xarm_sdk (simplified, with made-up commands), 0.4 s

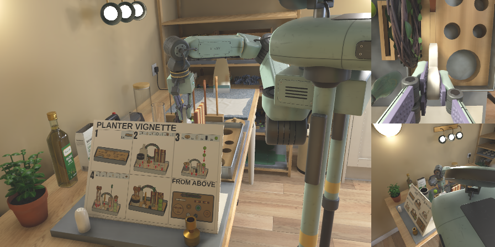R 599 -20 242, 6 -17 -98, -94 -33 0, 13. Base. Camera -44 840 625, 56 -74 -37, -81 -58 -7
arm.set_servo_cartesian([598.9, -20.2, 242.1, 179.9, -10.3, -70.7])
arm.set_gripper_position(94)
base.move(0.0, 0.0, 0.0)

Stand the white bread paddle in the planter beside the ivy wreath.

arm.set_servo_cartesian([598.9, -20.3, 236.7, 180.0, -10.3, -70.7])
arm.set_gripper_position(0)
base.move(-0.1, -0.2, 0.0)
